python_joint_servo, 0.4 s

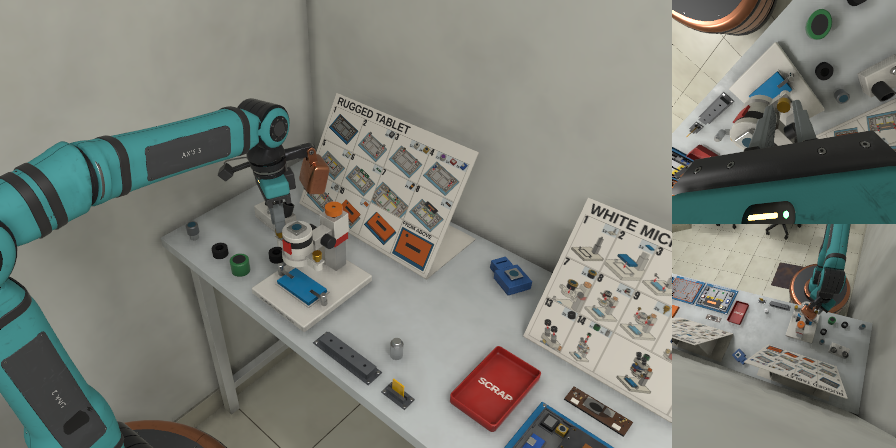R joints -13 -10 113 -4 78 34, 540 93 173, 0 -8 -100, 35 94 -7, 25. Base. Camera 28 -745 934, 49 61 -62, 77 -64 -3
arm.servo_j([-0.219, -0.182, 1.969, -0.077, 1.359, 0.589])
arm.gripper.move(0.025)
base.move(0.000, 0.000, 0.000)

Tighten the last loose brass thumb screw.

arm.servo_j([-0.217, -0.183, 1.969, -0.074, 1.361, -0.382])
